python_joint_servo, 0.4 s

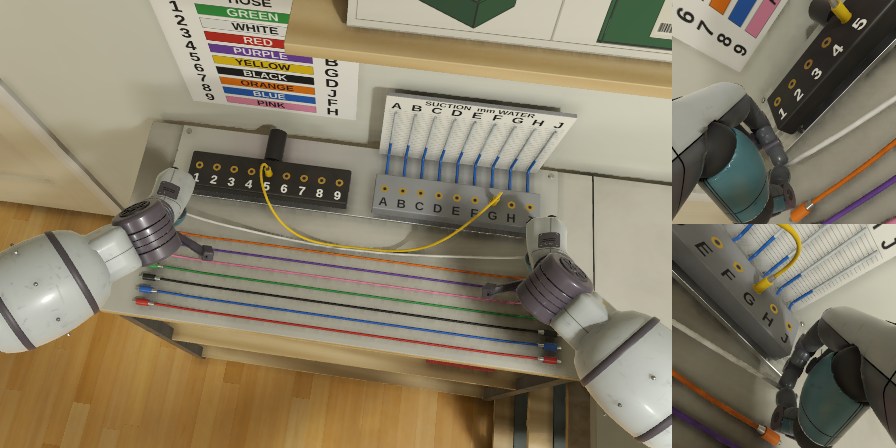R joints 134 54 -106 101 51 -68 51, 853 -340 45, 3 -33 -94, 100 2 2, 0, tips 26 49 134, 29 67 135, 9 56 78. L joints 143 57 -118 102 55 -63 51, 835 384 47, 0 33 -94, -100 1 0, 0, tips 24 -49 134, 28 -67 135, 9 -56 78. Torso joints 290. Base. Camera 478 -9 1094, 34 6 -94, 16 -99 -1
right.servo_j([2.344, 0.945, -1.849, 1.771, 0.890, -1.190, 0.883])
right.gripper.move(0.000)
right.move_thumb(0.026, 0.049, 0.134)
right.move_index(0.029, 0.067, 0.135)
right.move_middle(0.009, 0.056, 0.078)
left.servo_j([2.502, 0.993, -2.051, 1.788, 0.955, -1.105, 0.887])
left.gripper.move(0.000)
left.move_thumb(0.024, -0.049, 0.134)
left.move_index(0.028, -0.067, 0.135)
left.move_middle(0.009, -0.056, 0.078)
torso.move(0.290)
base.move(0.000, 0.000, 0.000)

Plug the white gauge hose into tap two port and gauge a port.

right.servo_j([2.371, 0.932, -1.745, 1.719, 1.126, -1.118, 0.868])
right.move_thumb(0.026, 0.061, 0.128)
right.move_index(0.029, 0.056, 0.130)
left.servo_j([2.534, 1.032, -1.960, 1.710, 1.219, -1.005, 0.779])
left.move_thumb(0.026, -0.061, 0.127)
left.move_index(0.030, -0.056, 0.129)
left.move_middle(0.009, -0.056, 0.077)
torso.move(0.292)
